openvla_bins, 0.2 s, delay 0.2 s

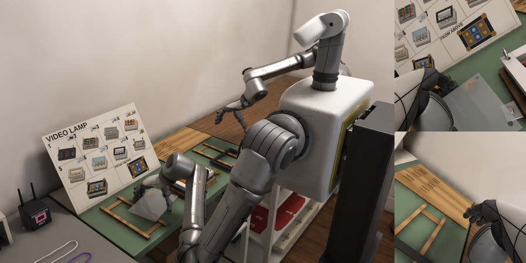R 155 -18 1612, -1 89 45, -78 -29 56, 104, tips 7 -24 126, 25 127 126, 7 126 126, -11 127 122. L -155 262 1296, -3 89 45, 90 22 -38, 104, tips 9 13 130, 25 -117 132, 7 -118 131, -11 -116 130. Base. Camera 830, 1 -89 -45

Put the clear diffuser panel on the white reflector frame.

128 128 128 128 128 128 255 128 128 128 128 128 128 128 128 128 128 128 128 128 128 128 128 128 128 237 128 132 128 128 126 129 128 127 129 128 128 128 128 128 128
